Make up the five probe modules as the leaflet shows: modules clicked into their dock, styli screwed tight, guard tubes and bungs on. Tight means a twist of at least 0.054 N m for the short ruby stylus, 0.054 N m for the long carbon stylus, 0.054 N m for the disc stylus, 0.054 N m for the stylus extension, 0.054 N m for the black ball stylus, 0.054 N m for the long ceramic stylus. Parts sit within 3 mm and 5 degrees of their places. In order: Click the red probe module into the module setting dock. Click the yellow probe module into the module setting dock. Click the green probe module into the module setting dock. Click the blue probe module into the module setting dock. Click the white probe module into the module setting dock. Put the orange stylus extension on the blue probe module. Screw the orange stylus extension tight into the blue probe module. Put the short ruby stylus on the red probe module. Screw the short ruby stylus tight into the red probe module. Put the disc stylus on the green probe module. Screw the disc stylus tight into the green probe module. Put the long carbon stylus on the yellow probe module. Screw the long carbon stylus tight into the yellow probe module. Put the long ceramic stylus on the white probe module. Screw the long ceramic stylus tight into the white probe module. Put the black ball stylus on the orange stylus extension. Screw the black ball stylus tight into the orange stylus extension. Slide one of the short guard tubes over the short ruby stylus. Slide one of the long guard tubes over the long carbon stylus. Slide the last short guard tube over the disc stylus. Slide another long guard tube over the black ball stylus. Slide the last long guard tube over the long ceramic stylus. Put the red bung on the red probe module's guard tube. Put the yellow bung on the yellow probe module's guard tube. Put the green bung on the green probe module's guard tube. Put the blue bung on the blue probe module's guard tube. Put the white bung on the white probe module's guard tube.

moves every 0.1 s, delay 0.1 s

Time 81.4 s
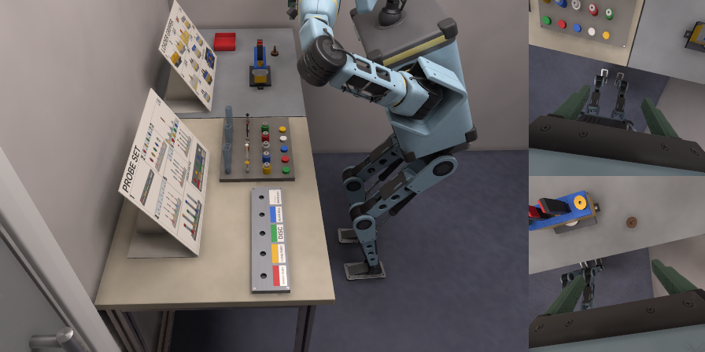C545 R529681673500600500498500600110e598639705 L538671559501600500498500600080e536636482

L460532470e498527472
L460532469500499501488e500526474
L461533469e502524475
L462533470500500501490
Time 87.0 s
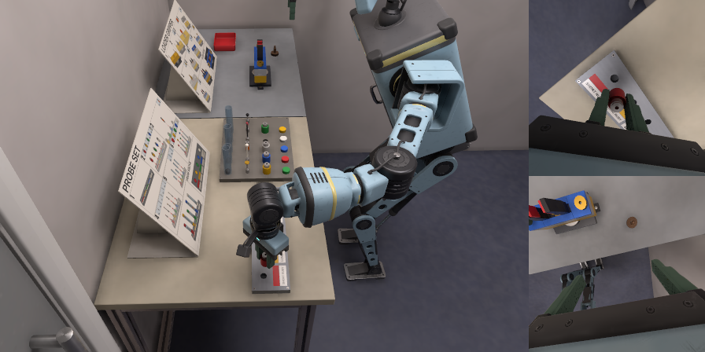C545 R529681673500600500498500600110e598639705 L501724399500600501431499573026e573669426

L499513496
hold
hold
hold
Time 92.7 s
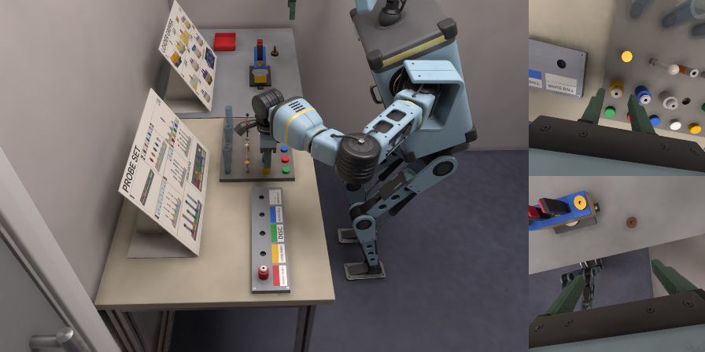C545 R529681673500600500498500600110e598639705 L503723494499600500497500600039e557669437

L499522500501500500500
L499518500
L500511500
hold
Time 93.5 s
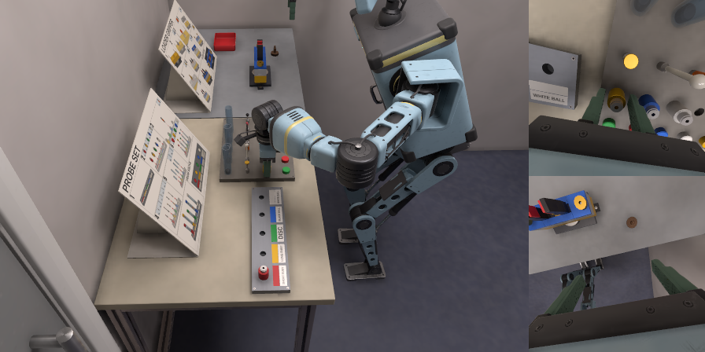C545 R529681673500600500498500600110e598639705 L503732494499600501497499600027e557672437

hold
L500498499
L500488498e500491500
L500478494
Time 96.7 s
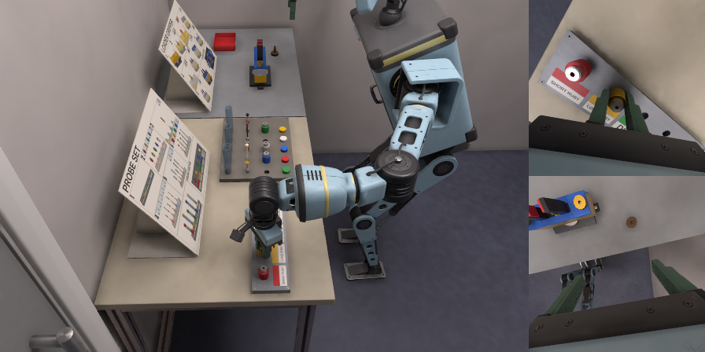C545 R529681673500600500498500600110e598639705 L499732415498600500451499587026e577671425

L500502500
L500498500
L500497500
hold
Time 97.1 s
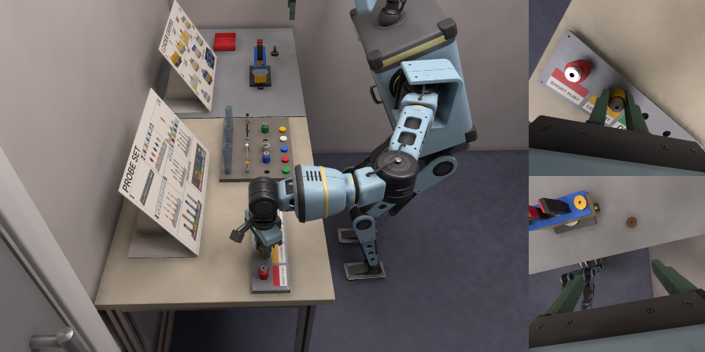C545 R529681673500600500498500600110e598639705 L499732415499600500451499587026e577671425

hold
L500497500500500500514
hold
hold
hold
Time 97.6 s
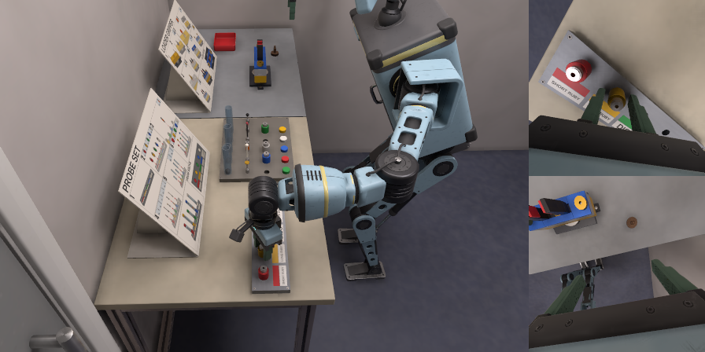C545 R529681673500600500498500600110e598639705 L499731415499600500451499587040e577671425

L500494500
L500480501
L501468509500501500500
L501463523500502500500e501488499
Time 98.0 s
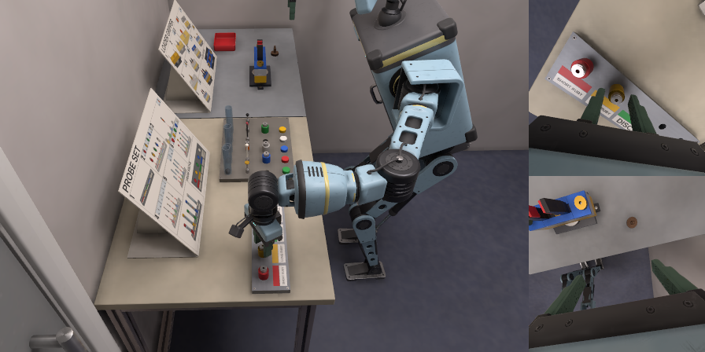C545 R529681673500600500498500600110e598639705 L499723417499600500451499587040e577669425

L500470537500504500500e500489500
L500485548500505499500e498495501
L501497554500506499500e495498502
L501501556500506500500
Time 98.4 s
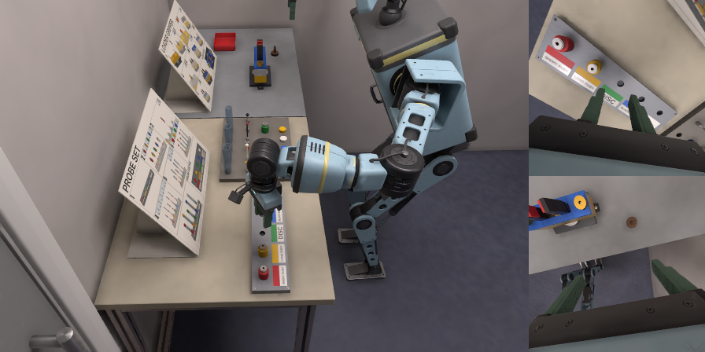C545 R529682673500600500498500600110e598639705 L500716436499600500458500591040e577666425

L500500557501506500500
L501502557501506499500
L500501556501506500500
L500501556500506500500e480496511
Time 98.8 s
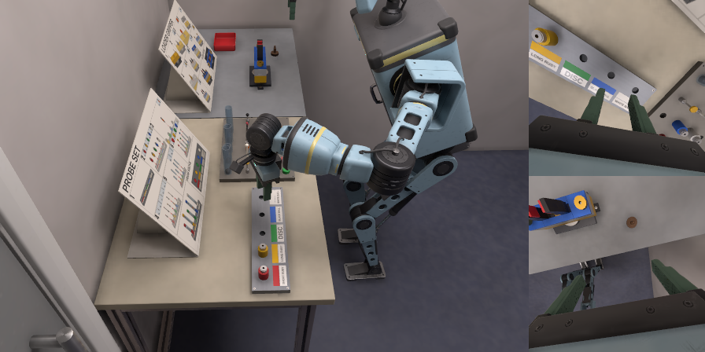C545 R529681673500600500498500600110e598638705 L500716460499600500466500594040e571666428

L500501556500506500500
L500500556501506500500
L501501556501506500500
L500501556501506500500
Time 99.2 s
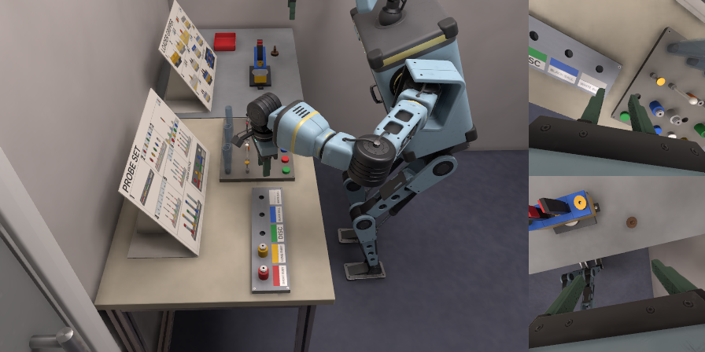C545 R529681673500600500498500600110e598638705 L501716484499600500474500597040e561666434

L500501557501507500500e471497524
L501501557500507500500
L501501556500506500500
L500501555501506500500
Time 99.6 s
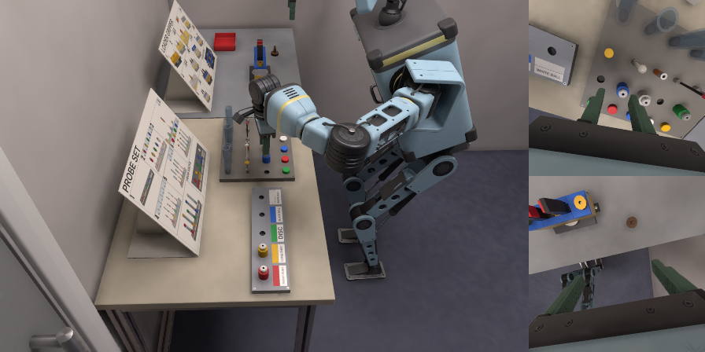C545 R529681673500600500498500600110e598638705 L501717509500600500484500599040e548665446

L500501556501506500500
L500501556500506500500e474497538
L501502556500506500500e475497542
L501502555500506500500e478499543
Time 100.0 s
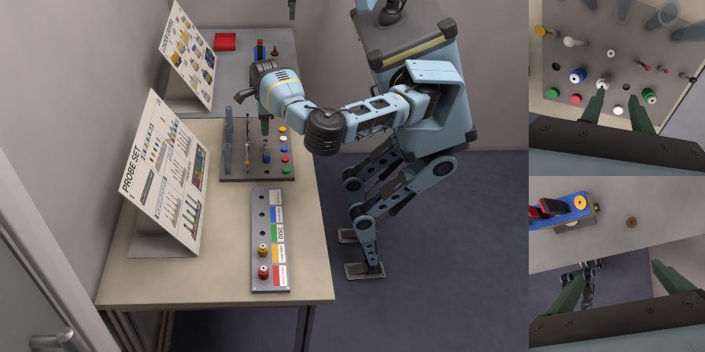C545 R529681673500600500498500600110e598639704 L501717533500600500493500600040e536664463

L500507545501505500500e484504535
L500515526e492508519
L500517510
L500509502
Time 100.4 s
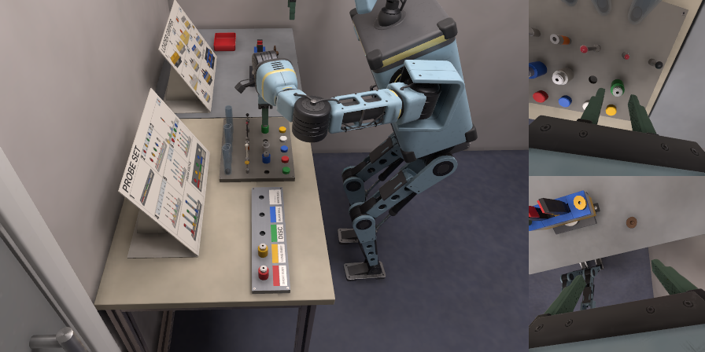C545 R529681673500600500498500600110e598639705 L502722546500600501497499600040e532667474

L500502500500501500500
hold
hold
L500510500
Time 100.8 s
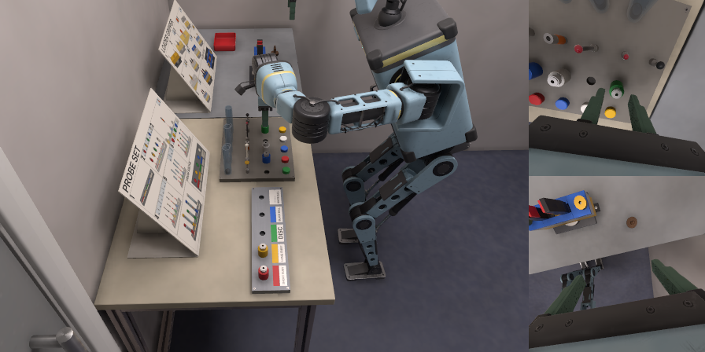C545 R529681673500600500498500600110e598639705 L502723546500600501498499600040e532667474

L500520500
L500523499
L500519499
L500511500
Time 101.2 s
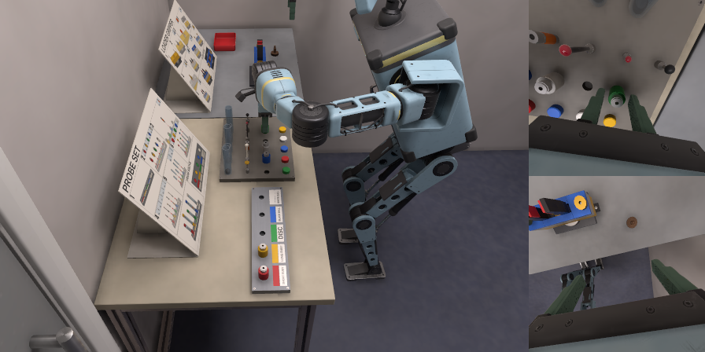C545 R529681673500600500498500600110e598639705 L502731545500600501498499600040e532672474

hold
hold
L500500500500500500460
hold
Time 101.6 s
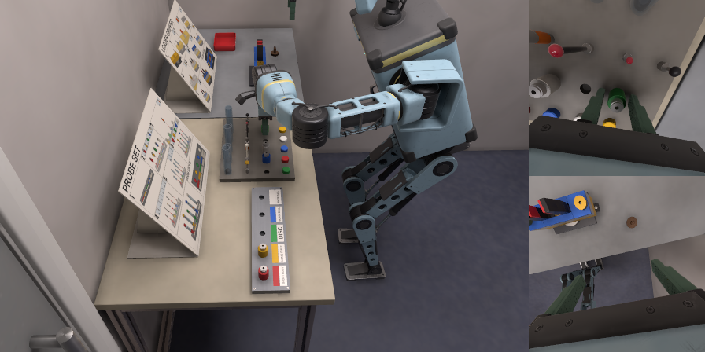C545 R529681673500600500498500600110e598639705 L502732546500600501498499600031e532672474

hold
hold
L500498500
L500487499
L500474496
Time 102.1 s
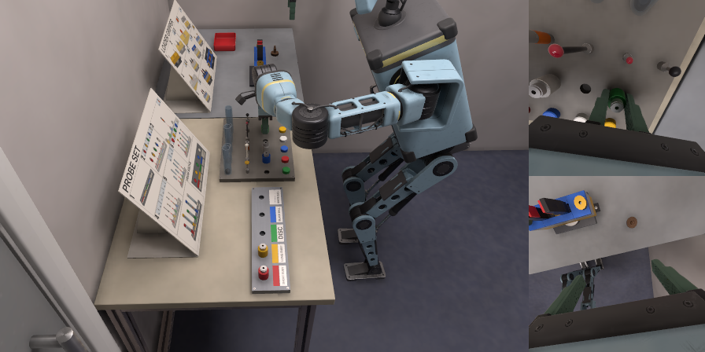C545 R529681673500600500498500600110e598639705 L502731546500600501498499600026e532671474

L500467484500499500500
L500467469500498500500
L499479456500497500500
L499493448500496500500e521494461
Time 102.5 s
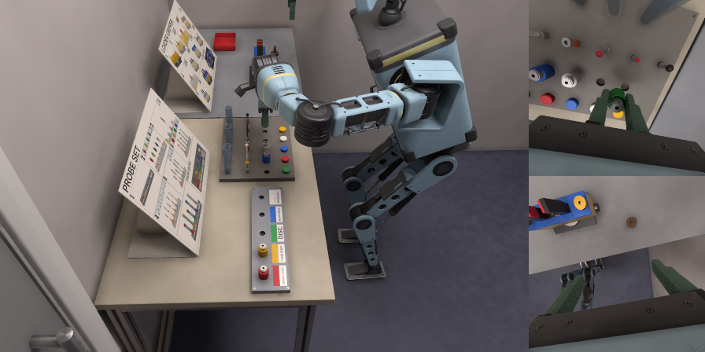C545 R529681673500600500498500600110e598639705 L502718536500600501496499600026e536665464

L499501445500496500500
L499501445499496500500
L499502445499496500500
L499502445500496500500
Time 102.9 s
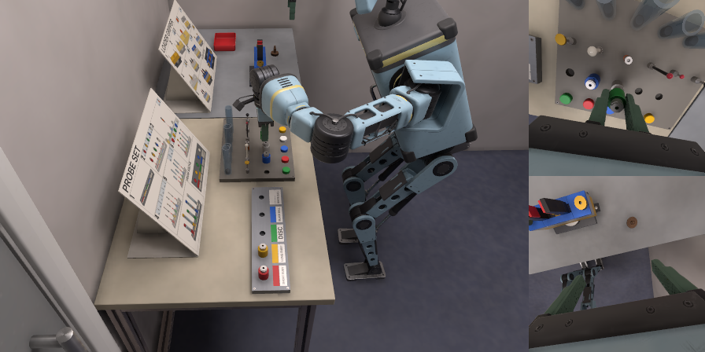C545 R529681673500600500498500600110e598639705 L501718513499600501490499599026e547666447

L500502445500496500500
L499502445499496500500
L499502445499496500500e528498477
L499501445500496500500
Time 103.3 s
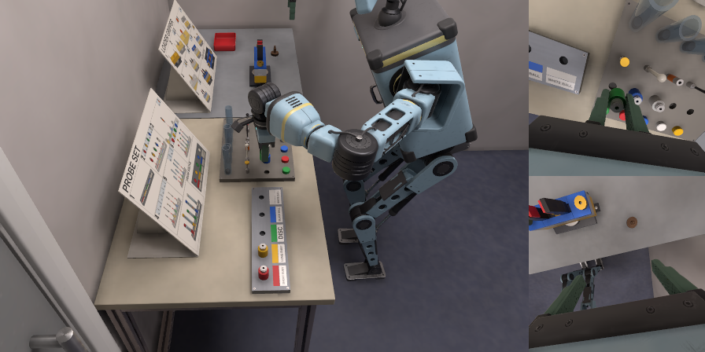C545 R529681673500600500498500600110e598639705 L500719489499600501484499599026e559666435

L499501446500497500500
L499502446500497500500
L499502445499496500500
L499502445499496500500
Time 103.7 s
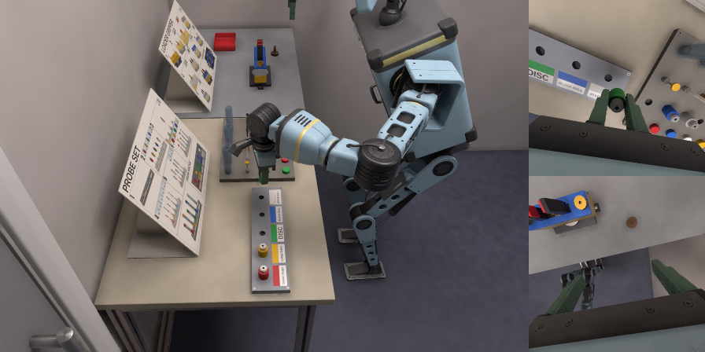C545 R529681673500600500498500600110e598638705 L500720466499600501479499598026e570667428

L499501445499496500500
L499502446500496500500
L500507450500496500500
L500512457500497500500
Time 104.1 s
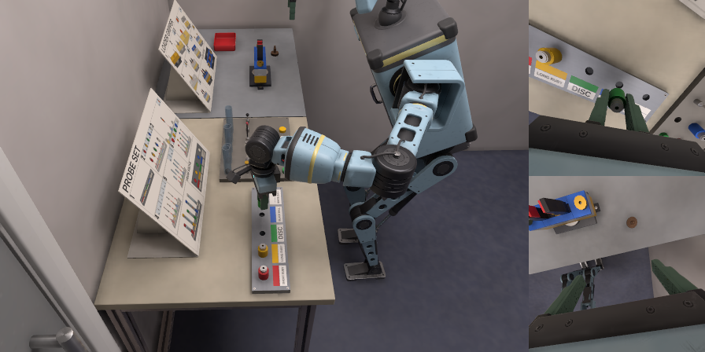C545 R529681673500600500498500600110e598638705 L499721442499600501473499596026e576668425

L499517472499498500500e502501499
L499520488
L500513498
L500505500
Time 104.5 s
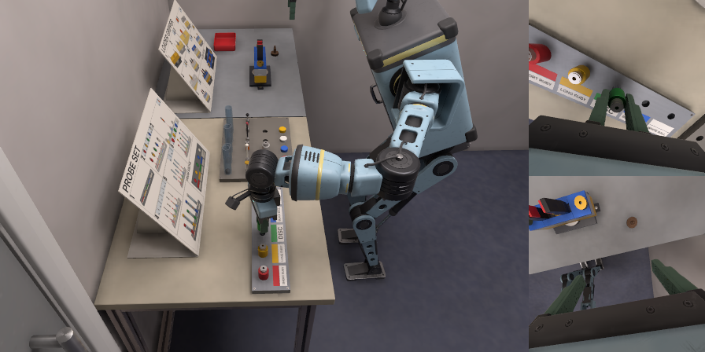C545 R529681673500600500498500600110e598638705 L499728432499600500471500596026e577669425

hold
hold
L500503501
L500506501
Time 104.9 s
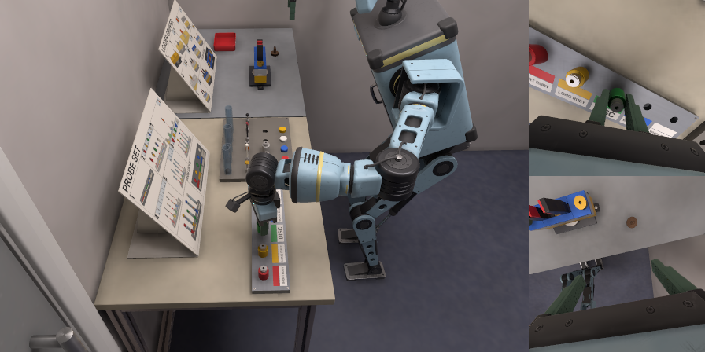C545 R529681673500600500498500600110e598638705 L499729432499600500471500596026e576670425

L501508500
L501508500
L500510500
L500512500
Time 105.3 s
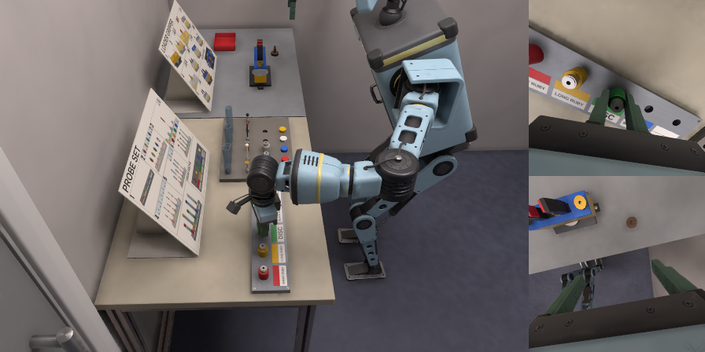C545 R529681673500600500498500600110e598638705 L499731432499600500471500596026e577670425

L500511500
L500507500
L500502500
L500498500
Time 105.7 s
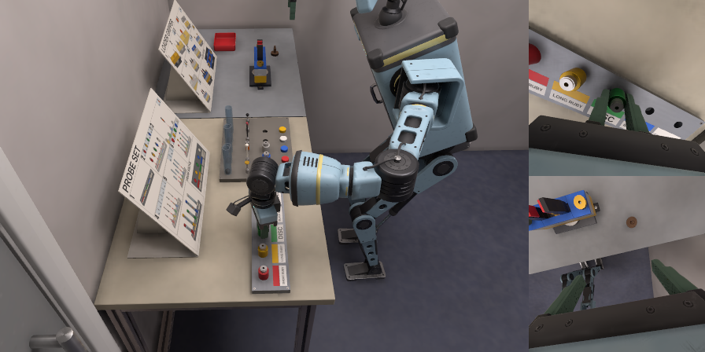C545 R529681673500600500498500600110e598638705 L499732432499600500471500596026e576671425

L500497500
hold
hold
L500497500500500500515
L500497500500500500513
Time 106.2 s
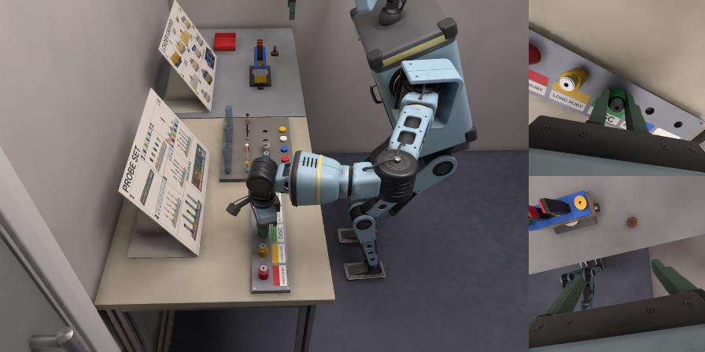C545 R529681673500600500498500600110e598638705 L499732432499600500471500596027e576671425

hold
hold
L500494500
L500482501
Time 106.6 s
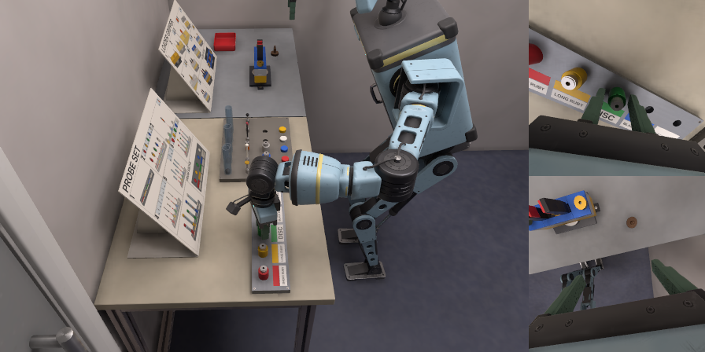C545 R529681673500600500498500600110e598638705 L499731432499600500471500596039e576670425

L500470507
L501464518500502500500
L501470532500504500500
L501483544500505500500
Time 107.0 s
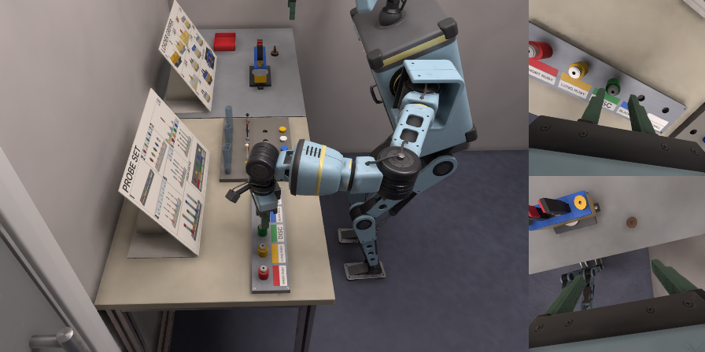C545 R529681673500600500498500600110e598638705 L499718437499600500473499596039e576667425

L502495550500505500500e489495505
L502500552501505500500
L502501552501505500500
L502502552500505499500
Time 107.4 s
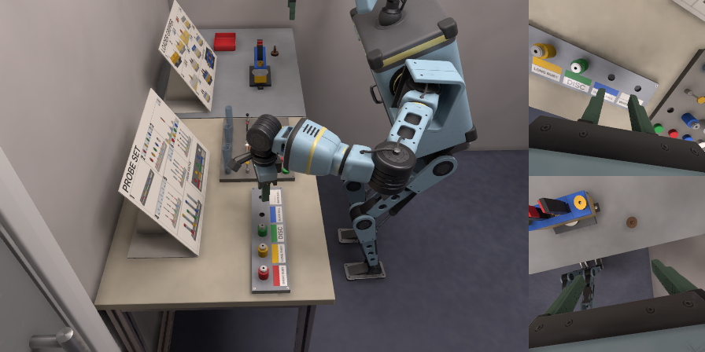C545 R529681673500600500498500600110e598638705 L500716459499600501480499598039e571666428

L502502552500506500500
L502501553501506500500e479497513
L502501552501505500500
L502501552500506500500
